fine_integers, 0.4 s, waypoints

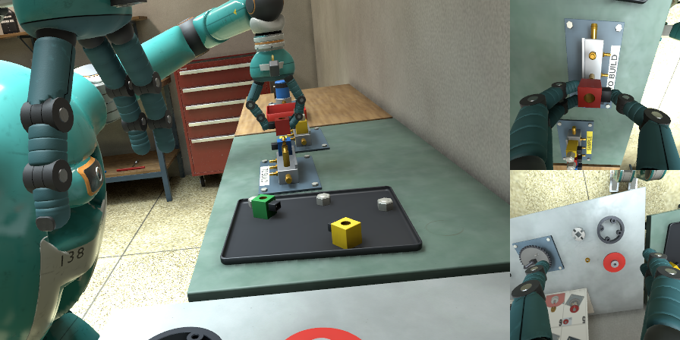R 408 -328 238, 0 0 -100, 0 100 0, 126, tips 0 -75 146, 12 74 147, -12 74 147. L 432 321 121, 0 0 -100, -99 -15 0, 38, tips 0 28 145, 12 -28 146, -12 -28 146. Base. Camera 574 -616 317, -20 93 -30, 98 17 -13
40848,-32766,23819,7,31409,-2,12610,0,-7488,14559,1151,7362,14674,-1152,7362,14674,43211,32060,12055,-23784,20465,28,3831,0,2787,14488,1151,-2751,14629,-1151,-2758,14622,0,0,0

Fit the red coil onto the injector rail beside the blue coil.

40840,-32771,23816,7,31410,-2,12610,0,-7487,14560,1152,7360,14675,-1152,7360,14675,43175,32013,10051,-23876,20356,34,2327,0,883,13883,1151,-1070,14140,-1152,-1258,14222,-9,21,0
